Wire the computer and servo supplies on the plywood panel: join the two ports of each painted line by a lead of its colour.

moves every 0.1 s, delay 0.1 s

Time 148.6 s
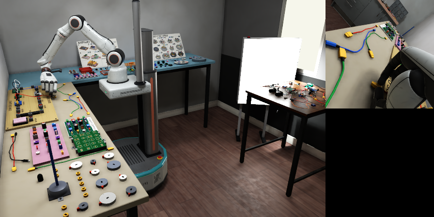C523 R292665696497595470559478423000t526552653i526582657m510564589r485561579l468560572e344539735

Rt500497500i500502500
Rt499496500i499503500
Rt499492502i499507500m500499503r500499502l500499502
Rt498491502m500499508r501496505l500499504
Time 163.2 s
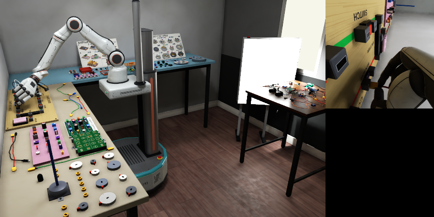C523 R259653633432553449556493418000t525551654i526580656m509561592r486559582l470558575e347539713

R501505501t501515493i502487493
R501506501t502516492i503485492m500502498r499502498
R501507501t502517492i503484492l500501499
R501508501
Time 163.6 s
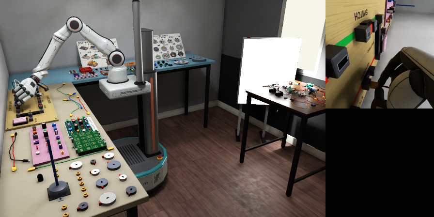C523 R259653633432553449556493418000t524552653i526580655m509563590r485560580l469559573e346540713

hold
hold
R501505500t502514493i503486493m500500501r500500501l501499501
R501502501t501507497i501493497m500499507r501497504l502497504
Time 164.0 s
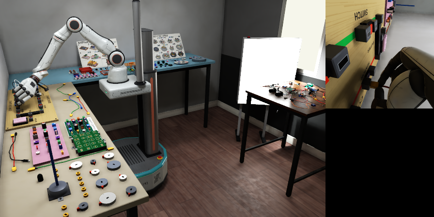C523 R259653634432553449556493417000t524553654i526580655m509564590r485561580l469560572e346540713

R501501501t500498500i499502500m500499508r501495508l501498506
Rt500495501i499505501m500499508r500497512l501498507
Rt500495501i499506501
Rt500496501i499505501m500500503l500499502
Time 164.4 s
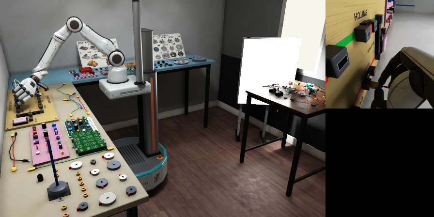C523 R259654634432553449556493418005t524548655i525586657m509562599r486557592l470556580e346540713

Rt500499500i500502500m500500503r500501502l500500502
Ri500499500m499500503l500500502
R502498501t500498500i500501500m499500503r500500501l501500502
R508494505t500494500i499504500m500500503l501500502
R515489510500501498500t500495500m500500503
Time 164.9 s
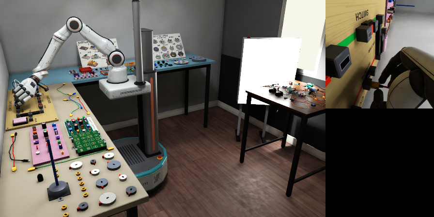C523 R259653634432553449556493418007t524546655i525588657m509562603r486557594l470556583e347538714

R524483515501503495500l500499502
R530480517502505492500i500501500
R535482518502507489500
R538485520502509486500
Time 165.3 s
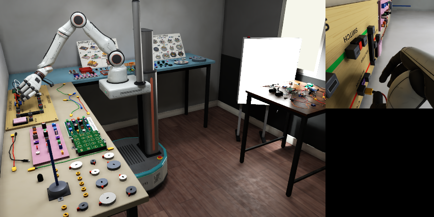C523 R270646641434560454551490414013t524542654i525591657m509562605r486557594l469555585e359528718

R538485521502510484500
R538483523502510484500
R536485527502510484500
R533488532502511484500
